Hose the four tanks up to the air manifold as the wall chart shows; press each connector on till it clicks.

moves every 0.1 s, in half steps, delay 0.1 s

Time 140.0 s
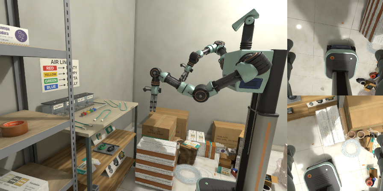C512 R590541628464591520548500588126t500425646i512574647m488574647e677461653 L522579524500600500518500598126t500575645i512426647m488426647e593548500

R503498497 L503498497
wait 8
Rt500501500i500499500m500499500 L502502496t500499500i500501500m500501500
Rt500509500i500491500m500491500 L507516489t500491500i500509500m500509500
Rt500512500i500488500m500488500 L513536481501498502500t500488500i500512500m500512500
Rt500511500i500489500m500489500 L524568467503496500500t500489500i500511500m500511500
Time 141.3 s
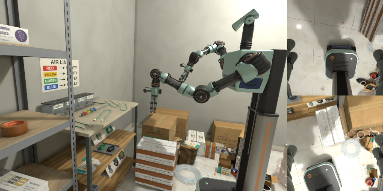C512 R590541628464591520548500588120t500431646i512568647m488568647e677461653 L523582523500600500518500598120t500570646i512432647m488432647e594549500

Rt500508499i500490499m500490499 L537592454503496500500t500492500i500511500m500511500
Rt500506500i500489500m500489500 L546600446503496503500t500493500i500511500m500511500
Rt500506500i500489500m500489500 L553600442t500494500i500511500m500511500
Rt500506500i500488500m500488500 L562598440500498503500t500494500i500511500m500511500
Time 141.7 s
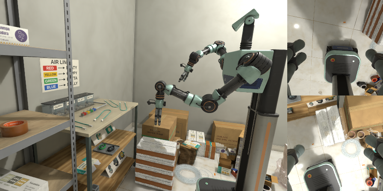C512 R590541628464591520548500588095t500441646i512554647m488554647e677461653 L531602513499600502515498599095t500558646i512446647m488446647e605562494

Rt500507500i500489496m500489496 L568594438500498503500t500494500i500511500m500511500
Rt500508500i500489491m500489491 L572584437497498503500t500493500i500511500m500511500
Rt500509500i500487485m500487485 L579580436497498503500t500492500i500511500m500511500
Rt500509497i500489488m500489488 L589574435495500504500t500491500i500505500m500505500
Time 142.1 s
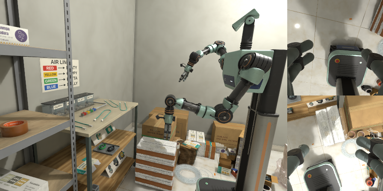C512 R590541628464591520548500588072t500450646i512538641m488538641e677461653 L546623499497600501514500599074t500551646i512459647m488459647e623575484

Rt500509493i500489493m500489493 L595566433495502504500t500491500i500505500m500505500
Rt500509489i500490497m500490497 L599556435495504504500t500491500i500504500m500504500
Rt500512487i500494499m500494499 L605548435495504504500t500490500
Rt500510490i500494499m500494499 L609536437494506505500t500492499i500508499m500508499
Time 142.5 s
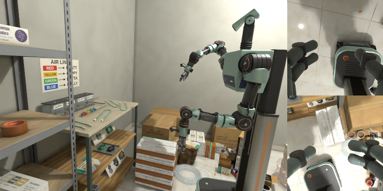C512 R590541628464591520548500588045t500463637i512525631m488525631e677461653 L567637485494600498516503599057t500540646i512465647m488465647e646581474

Rt500508495i500495500m500495500 L610526439494508505500t500498500i500502500m500502500
Rt500506498 L616514442495510504500t500499500
Rt500505500 L620502447495512504500i500498500m500498500
Rt500508500 L620488454497514503500
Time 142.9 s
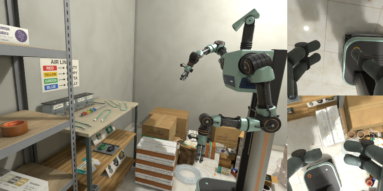C512 R590541628464591520548500588030t500473629i512520631m488520631e677461653 L592642472490599494522508597049t500535646i512468647m488468647e673578462

Rt500505499i500498499m500498499 L621476461497516503500
Rt500503500i500499500m500499500 L616464468500518503500
Rt500502499i500497499m500497499 L607456475501518502500
Rt500506497i500494498m500494498 L579462486501514502500
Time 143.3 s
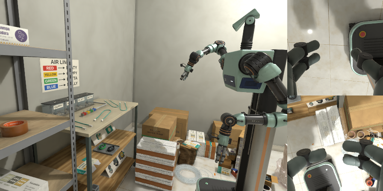C512 R591541628464591520548500588023t500479629i512518630m488518630e677460652 L618635464487599495534510594050t500535646i512467647m488467647e698563450

Rt500501500i500501500m500501500 L550474492501510502500
L523488496
hold
Ri500502501m500502501
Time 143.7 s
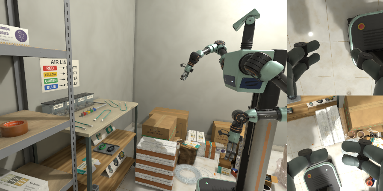C512 R591541628463591520548500588020t500481629i512518630m488518630e677460652 L627630463485599496539510591050t500535646i512467647m488467647e709550444

hold
hold
L502498499
hold
R502496499
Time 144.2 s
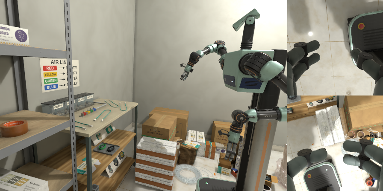C512 R591541628463591520548500588022t500480629i512519631m488519631e677460652 L627630463485599496539509591050t500535646i512467647m488467647e709550444

hold
hold
R500498497
hold
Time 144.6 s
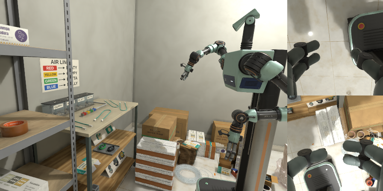C512 R591540628463591520548500588022t500480629i512519631m488519631e677461653 L627630463485599496539509591050t500535646i512467647m488467647e709550444

hold
R499500498498500501500
R495500497497502503500
R491498495493504504500
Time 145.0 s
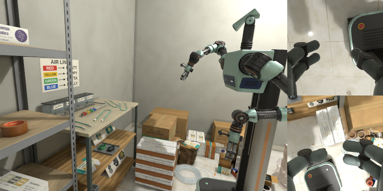C512 R590541628463591519548501588022t500480629i512519631m488519631e677461653 L627630463485599496539509591050t500535646i512467647m488467647e709550444

R486498493490504506500
R482500491486504509500
R481500493484506509500
R477498491482508510500
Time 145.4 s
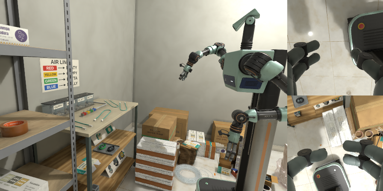C512 R587541626459590513551511585022t500480629i512519631m488519631e678464655 L627630463485599496539509591050t500535646i512467647m488467647e709550444

R471498490479510512500
R467496489475512513500
R464496491470514514500
R464496491470514514500
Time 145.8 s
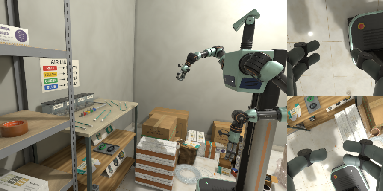C512 R580540625452588501556530577022t500480629i512519631m488519631e678471658 L627630463485599496539509591050t500535646i512467647m488467647e709550444

R460492492467516517500
R456490495464516517500
R453490497460518518500
R452490501459520519500
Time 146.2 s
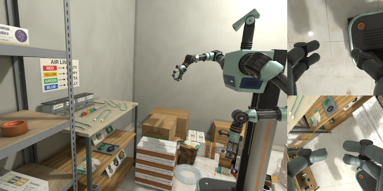C512 R570539623440579485559556559022t500480629i512519631m488519631e678482661 L627630463485599496539509591050t500535646i512467647m488467647e709550444

R453490506457522518500
R451488513453524519500
R452490517453524519500
R451490526451526520500
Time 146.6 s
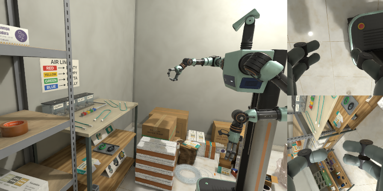C512 R559537625427562472557578525022t500480629i512519631m488519631e678495663 L627630463485599496539509591050t500535646i512467647m488467647e709550444

R452492533451528523500
R452494543452528524500
R456498553457526526500
R457502564458528530500
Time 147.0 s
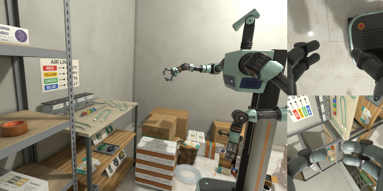C512 R548535634412537470544588483022t500480629i512519631m488519631e678514662 L627630463485599496539509591050t500535646i512467647m488467647e709550444

R465510576462532532500
R473522586466536531500
R482536594468540530500
R493550600468544530500
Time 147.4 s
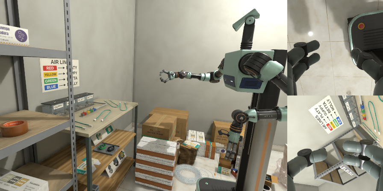C512 R541538652401509487514586450022t500480629i512519631m488519631e678534656 L627630463485599496539509591050t500535646i512467647m488467647e709550444

R502558608466550528500
R512560617465558530500
R521558621464564525500
R524556610464560517500
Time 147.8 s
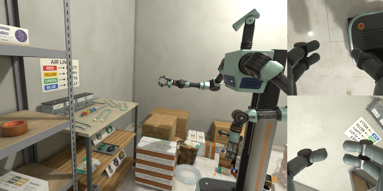C512 R542550678404489527473568432022t500480629i512519631m488519631e676552645 L627630463485599496539509591050t500535646i512467647m488467647e709550444

R530564598465558508500
R533574582464554501500
R537588568462552492500
R540598557462552485500
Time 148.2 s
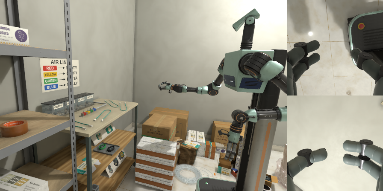C512 R549566699425498566441548435022t500480629i512519631m488519631e669561637 L627630463485599496539509591050t500535646i512467647m488467647e709550444

R548594548461550478500
R559586545463548471500
R566566538468542465500
R571548535471538462500
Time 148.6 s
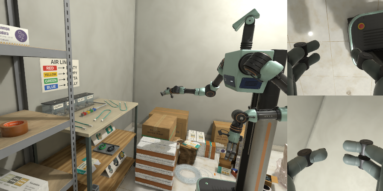C512 R561588711455530584428543446022t500480629i512519631m488519631e662564633 L627630463486599496539509591050t500535646i512467647m488467647e709550444

R575532531469534460500
R575524521469530460500
R572518508468526462500
R569514495465520464500
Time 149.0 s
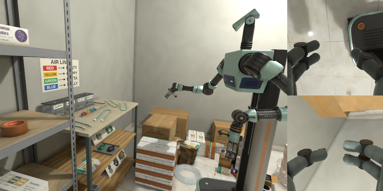C512 R578596716489558581430553452022t500480629i512519631m488519631e657560636 L627630463486599496539509591050t500535646i512467647m488467647e709550444

R565508484462516464500
R560504475459514467500
R554498471457514474500
R540492467457514484500
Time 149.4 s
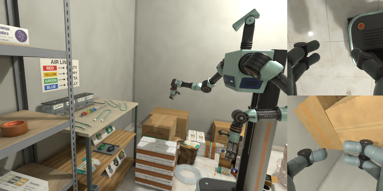C512 R592599712515579560438555444022t500480629i512519631m488519631e655555641 L627630463486599496539509591050t500535646i512467647m488467647e709550444

R521484472463518500500
R499480480472526516500
R482478491481532527500
R472478498487534532500
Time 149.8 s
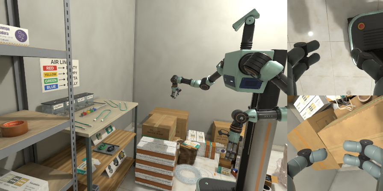C512 R595597706518592536427537442022t500480629i512519631m488519631e653549645 L627630463486599496539509591050t500535646i512467647m488467647e709550444

R470480502492532531500
R471480503495530528500
R473480505496526527500
R474482503497524524500
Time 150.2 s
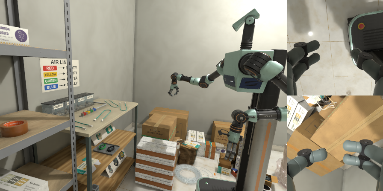C512 R588593707505596527409515461022t500480629i512519631m488519631e652545648 L627630463486599496539509591050t500535646i512467647m488467647e709550444

R478484502497522521500
R481484503495520519500
R484484503496518517500
R486484502496516514500
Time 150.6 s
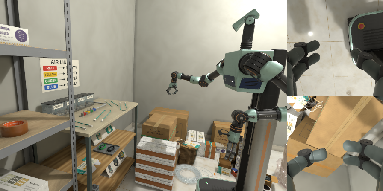C512 R583590708494597524403500476022t500480629i512519631m488519631e652543649 L627630463486599496539509591050t500535646i512467647m488467647e709550444

R490488501496512511500
R492490499498508510500
R494492500498506507500
R499494498
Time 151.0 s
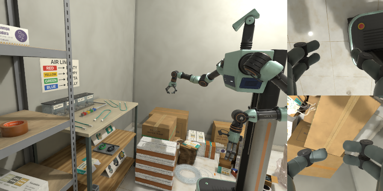C512 R580588708488597522402492484022t500480629i512519631m488519631e652541650 L627630463486599496539509591050t500535646i512467647m488467647e709550444

hold
R500496497501502502500
hold
R502498499500500500500
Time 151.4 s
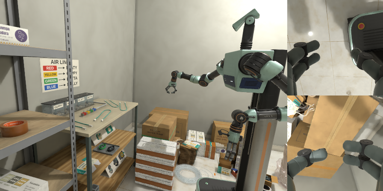C512 R580588708487597522401490486022t500480629i512519631m488519631e652541650 L627630463486599496539509591050t500535646i512467647m488467647e709550444

hold
B504503500
R500496497 B513508501
B524515502
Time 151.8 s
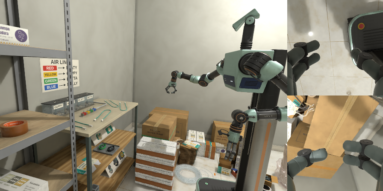C512 R579588708487597522401490486022t500480629i512519631m488519631e651541650 L626630462485599496539510591050t500535646i512467647m488467647e708550443

B534521503
B542527503
B547530503
B552533504
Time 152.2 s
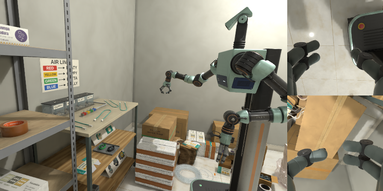C512 R560588700487597522402490485022t500480629i512519631m488519631e635541644 L609630455485599496539510592050t500535646i512467647m488467647e694550437

B553534504
B552533504
B550531504
B545529503
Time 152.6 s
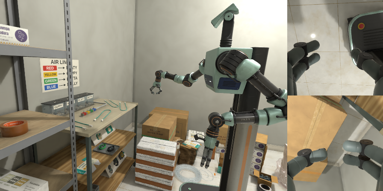C512 R531588688487597522402491484022t500480629i512519631m488519631e608541633 L584630444486599496537509592050t500535646i512467647m488467647e669550427

B538524502
B530519502
B520512502
B510506501
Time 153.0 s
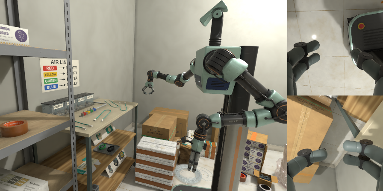C512 R513588680487597522402491483022t500480629i512519631m488519631e589541625 L567631436486599496537509593050t500535646i512467647m488467647e651550420

B506501500
B512499501
B523498502
L492502499 B535497502
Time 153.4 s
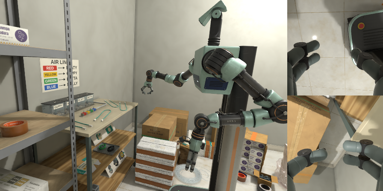C512 R510587680486597522402490483022t500480629i512519631m488519631e583541624 L565630436485599496536510593050t500535646i512467647m488467647e647550419

B546496503
B554496503
B559496504
B563495504
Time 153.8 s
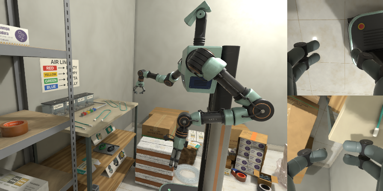C512 R486588684487597521402490482022t500480629i512519631m488519631e564541628 L543630441486599495536509593050t500535646i512467647m488467647e629550424

B563495504
B563495504
B561495504
B558496504
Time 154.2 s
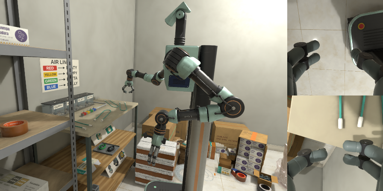C512 R456588689486597521402491481022t500480629i512519631m488519631e535541634 L516630446486599495534509593050t500535646i512467647m488467647e602550431

B552496503
B541497503
B533497502
B522498501
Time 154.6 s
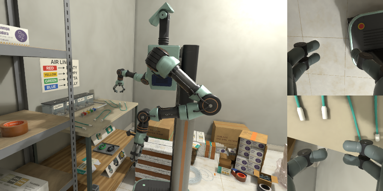C512 R433588692486597521403491480022t500480629i512519631m488519631e511541638 L496631450486599495534509594050t500535646i512467647m488467647e581550436

B510499501
hold
hold
hold
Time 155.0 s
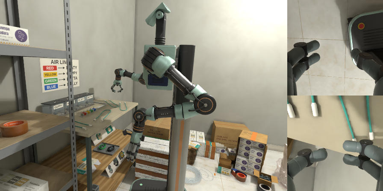C512 R429588693486597521403491479022t500480629i512519631m488519631e505541640 L493630451486599495533509594050t500535646i512467647m488467647e575550437

hold
hold
hold
hold
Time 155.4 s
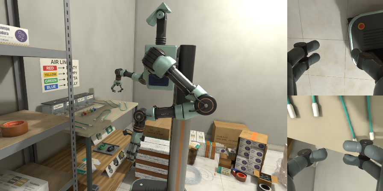C512 R429588693486597521403491480022t500480629i512519631m488519631e505541639 L492630451486599495533509594050t500535646i512467647m488467647e575550437

hold
R508504494499500498500
R512514490498500494500
R521530482495500491500
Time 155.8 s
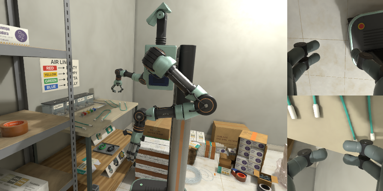C512 R430589692487597521402491480022t500480629i512519631m488519631e505541639 L493630451486599495533509594050t500535646i512467647m488467647e575550437

R529540476494500490500
R532542476494500490500
R527536480495500491500
R518524485
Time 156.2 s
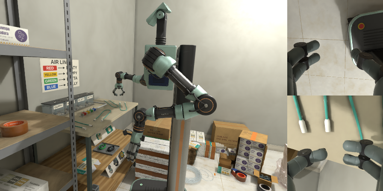C512 R436598688495599516402498480022t500480629i512519631m488519631e507544638 L493630451486599495533509594050t500535646i512467647m488467647e575550437

R509510489499500498500
R506502495
R503498497
hold
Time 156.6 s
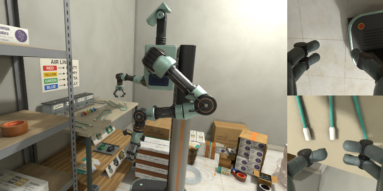C512 R438601686496599515402499480022t500480629i512519631m488519631e509546638 L493630451486599495533509594050t500535646i512467647m488467647e575550437

hold
R502508499
R503520497500502500500
R505534496
R506544498500502500500
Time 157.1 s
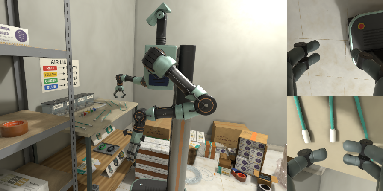C512 R438604686496599515402499481022t500480629i512519631m488519631e509546637 L493630451486599495533509594050t500535646i512467647m488467647e575550437

R504544499500502500500
R504540499
R503530497502502499500
R500522497
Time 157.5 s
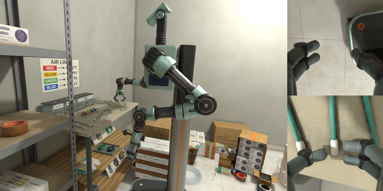C512 R439614686497599515402500482022t500480629i512519631m488519631e508549635 L492630451486599495533509594050t500535646i512467647m488467647e575550437

R499512498
R500506497
hold
hold
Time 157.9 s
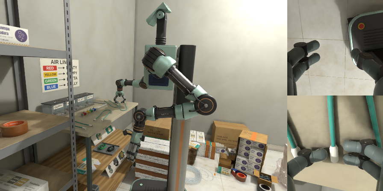C512 R439617686497599515402500482022t500480629i512519631m488519631e506550633 L492630451486599495533509594050t500535646i512467647m488467647e575550437

R502498499
Rt500506500i500495500m500495500
hold
Ri500495500m500495500
Rt500503500i500495500m500495500
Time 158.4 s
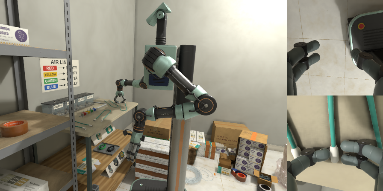C512 R439617686497599516402500482013t500485629i512515631m488515631e506550633 L493630451486599495533509594050t500535646i512467647m488467647e575550437

Ri500495500m500495500
Rt500503500i500495500m500495500
Rt500498500i500495500m500499500
Rt500503497i500498498m500497498
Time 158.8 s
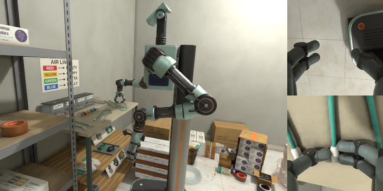C512 R439617686497599516402500482007t500487630i512510631m488511631e506550633 L493630451486599495533509594050t500535646i512467647m488467647e575550437

Rt500511492i500492494m500491494
Rt500518487i500487491m500486491
Rt500519487i500484490m500484490
Rt500519487m500483490
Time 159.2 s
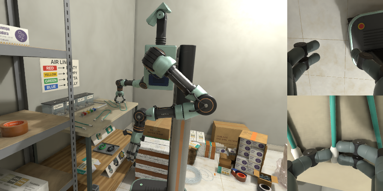C512 R439617686497599516402500482005t500488628i512510630m488510630e506550633 L492630451486599495533509594050t500535646i512467647m488467647e575550437

Rt500519487
hold
Rt500520486i500483489m500482489
R509482498496506501500
R519454497487516503500
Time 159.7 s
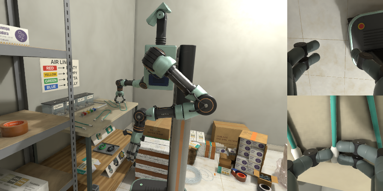C512 R439617686497599515401500483004t500488629i512510631m488510631e506550633 L492630451486599495533509594050t500535646i512467647m488467647e575550437

R532428494477524504500
R545410488470532502500
R548400476466538500500
R540400461462538498500
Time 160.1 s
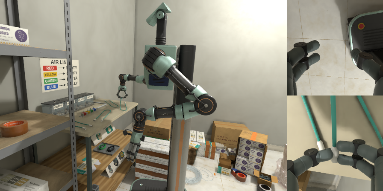C512 R446601684497600498400497504004t500489629i512510631m488510631e514543641 L493630451486599495533509594050t500535646i512467647m488467647e575550437

R522410442460534499500
R498426423457528505500
R477444410457524510500
R459462404459520516500
